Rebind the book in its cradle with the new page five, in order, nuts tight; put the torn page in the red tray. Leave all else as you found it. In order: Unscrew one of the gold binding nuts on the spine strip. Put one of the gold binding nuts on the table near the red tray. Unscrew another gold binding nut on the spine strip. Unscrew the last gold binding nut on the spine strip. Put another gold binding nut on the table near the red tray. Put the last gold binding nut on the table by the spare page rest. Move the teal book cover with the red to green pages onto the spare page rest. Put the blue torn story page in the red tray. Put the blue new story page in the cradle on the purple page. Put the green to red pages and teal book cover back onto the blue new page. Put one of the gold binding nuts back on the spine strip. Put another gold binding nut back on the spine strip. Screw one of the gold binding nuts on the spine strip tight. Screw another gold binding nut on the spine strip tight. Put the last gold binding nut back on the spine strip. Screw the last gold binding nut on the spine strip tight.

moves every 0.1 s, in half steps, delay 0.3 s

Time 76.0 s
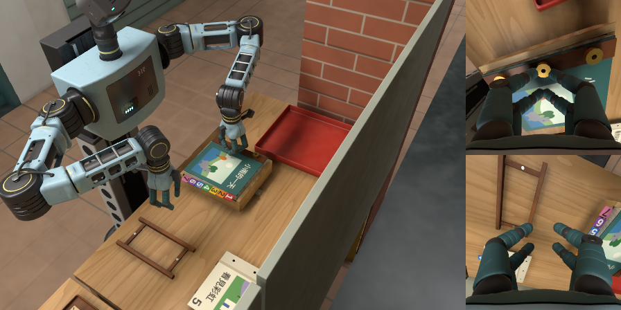C545 R442724428501600500525500597030t519477631i519523631m481523631r481476631e374672393 L488740491499600500572500430013t518514630i519485630m481495628r481505628e505674566

L524500510500358500500i498524487e499496504
L521500515500358500500i498524487
L516498521502358499500i498524487
L513498524502366499500i498524488
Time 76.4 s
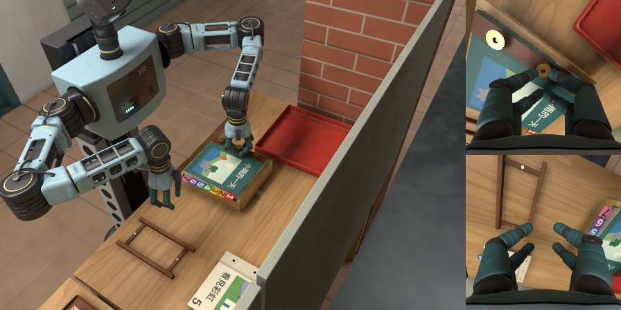C545 R442724428500600500525500597030t519477631i519523631m481523631r481476631e374671393 L493740489500600500599500513013t518514630i519485630m481495628r481505628e505674565

L507500517500408500500i498524488
L501500510500454500500i498524488
Li498524488
Li498524488
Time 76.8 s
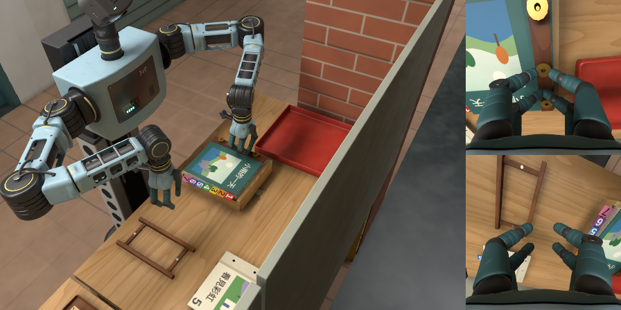C545 R442724428500600500525500597030t519477631i519523631m481523631r481476631e374672393 L497740492500600500551500586012t518514630i519486630m481495628r481505628e505674568

Li498524488
Lt501488495i498518492m500515492r500485492
L493498504t500496499i499506498m500505498r500495498
L493498504500504500500t500501500i500499500m500499500r500501500
L492496502500514500500t500503500i500497500m500497500r500503500
L491496498500532500500t500504500i500496500m500495500r500505500
